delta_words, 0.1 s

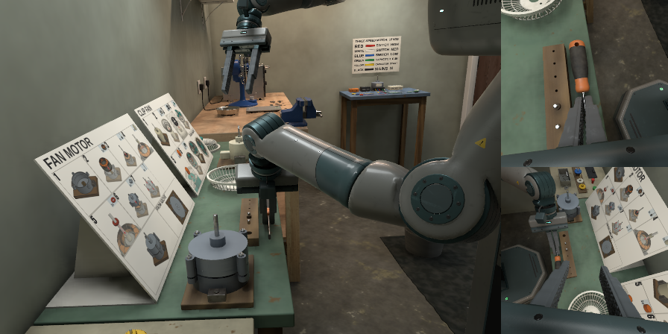R -40 92 976, -20 82 -54, -94 0 35, 55. L 22 383 803, 1 88 47, 100 0 -2, 5. Base. Camera 403, -2 30 95, 100 5 0

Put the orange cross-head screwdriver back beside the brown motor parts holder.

R right 0 L down 2 near 1 ccw 1 open 21 B500500500
